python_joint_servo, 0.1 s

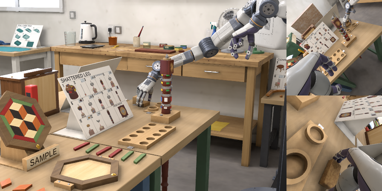R joints 37 33 -35 40 81 -41 -74, 647 -397 3, 15 -15 -98, 72 69 0, 83, tips 15 -2 125, 23 96 125, 6 96 125, -10 40 66, -22 39 60. L joints 132 96 -124 125 -75 63 157, 400 327 370, 0 0 -100, -62 79 0, 31, tips 13 -24 124, 21 -74 125, 4 -67 125, -10 -42 57, -22 -41 51. Torso joints 817. Base. Camera 1134 1827 587, -21 -95 -23, -98 21 0
right.servo_j([0.654, 0.577, -0.604, 0.704, 1.410, -0.722, -1.285])
right.gripper.move(0.083)
right.move_thumb(0.015, -0.002, 0.125)
right.move_index(0.023, 0.096, 0.125)
right.move_middle(0.006, 0.096, 0.125)
right.move_ring(-0.010, 0.040, 0.066)
right.move_little(-0.022, 0.039, 0.060)
left.servo_j([2.299, 1.670, -2.171, 2.189, -1.309, 1.107, 2.737])
left.gripper.move(0.031)
left.move_thumb(0.013, -0.024, 0.124)
left.move_index(0.021, -0.074, 0.125)
left.move_middle(0.004, -0.067, 0.125)
left.move_ring(-0.010, -0.042, 0.057)
left.move_little(-0.022, -0.041, 0.051)
torso.move(0.817)
base.move(0.000, 0.000, 0.000)

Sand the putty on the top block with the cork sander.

right.gripper.move(0.081)
right.move_thumb(0.015, 0.000, 0.125)
right.move_index(0.023, 0.093, 0.125)
right.move_middle(0.006, 0.094, 0.125)
right.move_little(-0.021, 0.039, 0.059)
left.move_ring(-0.010, -0.043, 0.057)
left.move_little(-0.021, -0.041, 0.052)
